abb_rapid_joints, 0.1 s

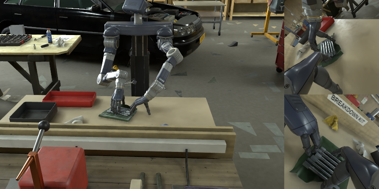R joints 15 33 -47 90 -1 -84 48, 555 -93 843, 2 7 -100, 97 -24 0, 96, tips 15 -12 123, 21 103 125, 4 107 125, -13 107 122, -28 104 102. L joints 8 85 -123 33 -24 67 83, 591 45 840, 0 0 -100, 21 98 0, 96, tips 15 12 123, 21 -102 125, 4 -107 126, -12 -107 122, -28 -105 102. Torso joints 560. Base. Camera 2231 146 1744, -90 -5 -43, -5 100 -1
T_ROB_R: MoveAbsJ [14.9,32.6,-46.6,90.3,-0.7,-84.3,48.1], vmax, fine, tool0;
T_ROB_R: g_MoveTo 96.0;
T_ROB_R: Set_thumb [15.0,-12.4,122.7];
T_ROB_R: Set_index [20.8,103.0,125.1];
T_ROB_R: Set_middle [4.0,106.6,125.0];
T_ROB_R: Set_ring [-12.6,106.9,121.7];
T_ROB_R: Set_little [-28.5,104.3,102.3];
T_ROB_L: MoveAbsJ [8.4,85.3,-123.2,33.4,-23.6,66.9,83.5], vmax, fine, tool0;
T_ROB_L: g_MoveTo 96.0;
T_ROB_L: Set_thumb [14.8,12.0,123.1];
T_ROB_L: Set_index [21.0,-101.7,125.5];
T_ROB_L: Set_middle [4.2,-106.7,125.7];
T_ROB_L: Set_ring [-12.4,-106.9,121.8];
T_ROB_L: Set_little [-28.4,-104.7,102.1];
Set_torso [560.4];
Set_base [0.0,0.0,0.0];

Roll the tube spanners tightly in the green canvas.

T_ROB_R: Set_thumb [15.0,-12.5,122.7];
T_ROB_R: Set_index [21.0,106.8,123.8];
T_ROB_R: Set_middle [4.0,106.8,125.0];
T_ROB_R: Set_ring [-12.9,106.9,121.4];
T_ROB_R: Set_little [-28.4,104.3,102.5];
T_ROB_L: Set_thumb [15.6,12.0,122.4];
T_ROB_L: Set_index [21.2,-105.9,123.7];
T_ROB_L: Set_middle [4.1,-107.1,124.9];
T_ROB_L: Set_ring [-12.4,-107.9,121.4];
T_ROB_L: Set_little [-27.6,-104.6,102.5];
Set_base [0.2,0.0,0.0];
